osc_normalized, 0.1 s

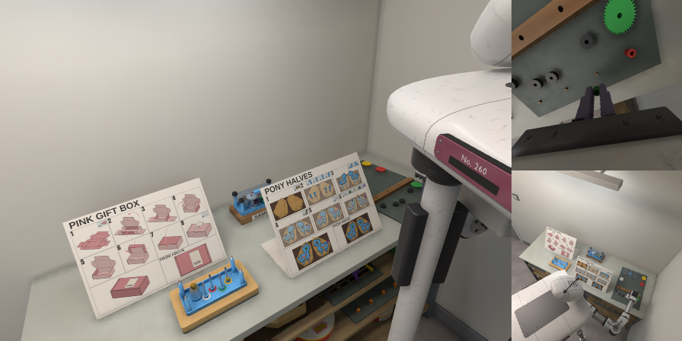R 693 -227 56, 0 0 -100, 30 -95 0, 12. Base. Camera -270 436 730, 89 2 -46, -3 -100 -9

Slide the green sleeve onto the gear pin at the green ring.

[-0.021, 0.030, 0.013, 0.000, 0.001, 0.021, 0.99, 0.000, 0.000, 0.000]
